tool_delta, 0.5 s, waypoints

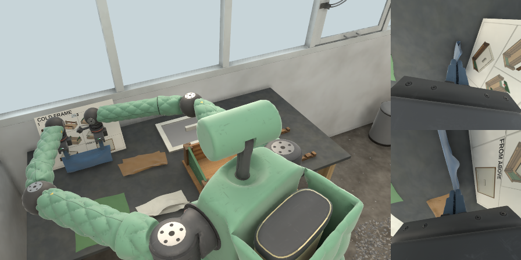R -532 1114 1228, 0 100 1, -38 0 92, 2. L -699 1115 1159, -1 100 1, -38 -1 92, 2. Base. Camera 1235, -2 63 77, 100 3 0

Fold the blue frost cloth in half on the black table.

R499458522488501500498 L500458521488501500498 B500500500
